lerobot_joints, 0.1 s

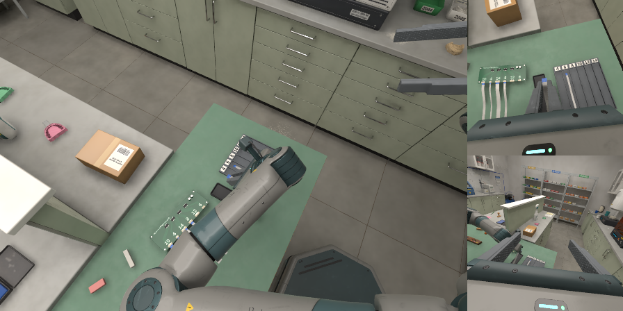R joints 51 11 -30 142 -131 88 23, 502 76 491, 47 84 -29, 87 -48 2, 128. L joints 35 62 -56 132 34 -98 -80, 495 406 115, 35 31 -88, 65 -76 0, 12. Torso joints 863. Camera 216 501 816, 45 -15 -88, -27 -96 3
{"right_j1.pos": 50.9, "right_j2.pos": 10.9, "right_j3.pos": -30.4, "right_j4.pos": 141.6, "right_j5.pos": -130.6, "right_j6.pos": 88.0, "right_j7.pos": 23.0, "right_grip.pos": 100, "left_j1.pos": 35.4, "left_j2.pos": 62.4, "left_j3.pos": -56.5, "left_j4.pos": 131.7, "left_j5.pos": 34.0, "left_j6.pos": -97.9, "left_j7.pos": -80.3, "left_grip.pos": 10, "t1.pos": 863.3}

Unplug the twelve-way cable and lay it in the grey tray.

{"right_j1.pos": 50.8, "right_j2.pos": 10.9, "right_j3.pos": -30.4, "right_j4.pos": 141.7, "right_j5.pos": -130.6, "right_j6.pos": 87.9, "right_j7.pos": 23.0, "right_grip.pos": 100, "left_j1.pos": 40.2, "left_j2.pos": 51.5, "left_j3.pos": -58.0, "left_j4.pos": 126.0, "left_j5.pos": 31.7, "left_j6.pos": -105.2, "left_j7.pos": -79.5, "left_grip.pos": 6, "t1.pos": 863.4}
